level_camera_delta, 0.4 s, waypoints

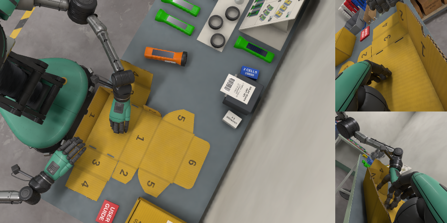R -344 1259 86, 42 75 51, 48 -66 58, 63, tips 15 7 125, 21 85 125, 4 86 125, -12 86 122, -27 88 109. L -189 1324 211, 1 100 -2, 23 2 97, 94, tips 15 8 124, 21 -101 126, 4 -100 124, -13 -102 122, -28 -99 105. Base. Camera 1339, 0 99 17, 100 0 0

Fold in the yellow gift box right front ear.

R546481536498482502499t499501500i500500500m500500500r500500500 L501516502503500501501t500499500i500500500m499497502r500500500l499498499 B500500500
